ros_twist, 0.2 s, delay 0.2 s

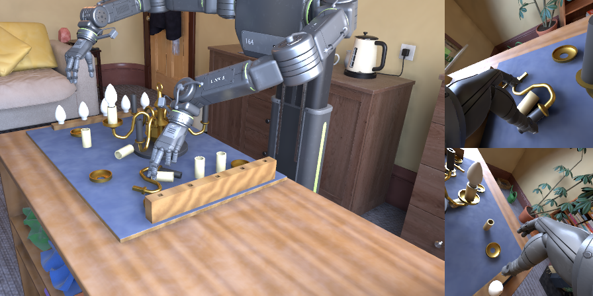R 543 -397 199, 0 1 -100, 91 41 0, 73, tips 12 -3 105, 20 82 106, 5 82 105, -8 34 56, -18 32 50. L 555 50 57, 2 -15 -99, -90 -43 5, 81, tips 13 11 103, 20 -88 105, 5 -90 106, -8 -34 56, -18 -33 50. Base. Camera 1094 820 521, -64 -65 -40, -73 69 4

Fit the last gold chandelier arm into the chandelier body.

right_twist: {linear: {x: 0.000, y: 0.000, z: 0.000}, angular: {x: 0.00, y: 0.00, z: 0.00}}
right_gripper: {position: 0.073}
right_thumb: {thumb_x: 0.000, thumb_y: 0.000, thumb_z: 0.000}
right_index: {index_x: 0.000, index_y: 0.000, index_z: 0.000}
right_middle: {middle_x: 0.000, middle_y: 0.000, middle_z: 0.000}
right_ring: {ring_x: 0.000, ring_y: 0.000, ring_z: 0.000}
right_little: {little_x: 0.000, little_y: 0.000, little_z: 0.000}
left_twist: {linear: {x: 0.005, y: -0.005, z: -0.038}, angular: {x: 0.00, y: 0.00, z: 0.00}}
left_gripper: {position: 0.074}
left_thumb: {thumb_x: 0.001, thumb_y: -0.053, thumb_z: 0.005}
left_index: {index_x: 0.000, index_y: 0.028, index_z: 0.006}
left_middle: {middle_x: 0.000, middle_y: 0.021, middle_z: 0.000}
left_ring: {ring_x: 0.000, ring_y: 0.000, ring_z: 0.000}
left_little: {little_x: 0.000, little_y: 0.000, little_z: 0.000}
cmd_vel: {linear: {x: 0.000, y: 0.000}, angular: {z: 0.00}}
